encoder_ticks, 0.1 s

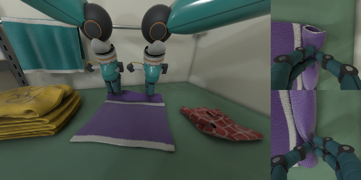R joints 92 39 -85 95 61 -74 88, 552 -61 910, 46 -5 -89, 88 -8 46, 0, tips 0 -15 145, 12 3 146, -12 2 147. L joints 107 43 -107 98 71 -51 -99, 558 73 914, 45 -7 -89, 88 -10 46, 0, tips 0 8 146, 12 -9 147, -12 -8 147. Torso joints 481. Base. Head 0 24. Camera 200 0 1071, 91 0 -41, 0 -100 0
3094,2493,1080,3133,2737,1205,3048,0,0,-15,145,12,3,146,-12,2,147,3261,2542,836,3158,2855,1468,919,0,0,8,146,12,-9,147,-12,-8,147,481,0,0,2048,2047,2321

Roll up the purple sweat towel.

3088,2497,1056,3206,2633,1182,3139,0,0,-6,141,12,-4,143,-12,-6,142,3254,2556,823,3237,2695,1451,1061,0,0,-6,140,12,1,142,-12,1,142,481,0,0,2048,2047,2320
